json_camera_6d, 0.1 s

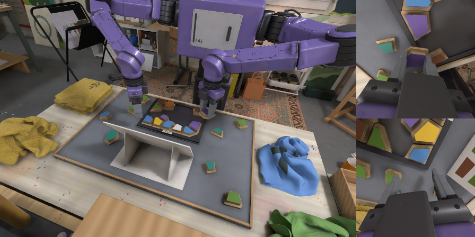R -163 -38 726, -3 75 66, 21 66 -73, 68. L 119 -30 735, -4 74 67, -56 -57 60, 37. Base. Camera 552, 4 -74 -67
{"right": {"position": [-0.163, -0.038, 0.726], "rotation": [0.978, -0.116, 0.175, 0.208, 0.655, -0.726], "gripper": 0.068}, "left": {"position": [0.119, -0.030, 0.735], "rotation": [-0.830, 0.351, -0.434, -0.557, -0.571, 0.603], "gripper": 0.037}, "base": [0.000, 0.000, 0.000]}

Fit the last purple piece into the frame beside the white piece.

{"right": {"position": [-0.224, -0.008, 0.692], "rotation": [0.997, -0.010, 0.072, 0.060, 0.670, -0.740], "gripper": 0.068}, "left": {"position": [0.068, -0.025, 0.729], "rotation": [-0.686, 0.464, -0.561, -0.727, -0.483, 0.488], "gripper": 0.034}, "base": [0.000, 0.000, 0.000]}
